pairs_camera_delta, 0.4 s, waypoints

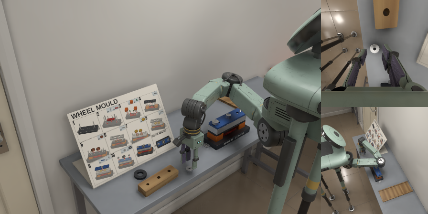R 119 218 1236, 0 86 51, -59 -41 70, 41. Base. Camera 865, 0 -86 -50

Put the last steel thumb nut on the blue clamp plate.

position x=-1 y=+25 z=+16 rotation rx=-0.1 ry=-2.3 rz=-0.9 | base forward=+0 left=+0 turn_left=+0.0
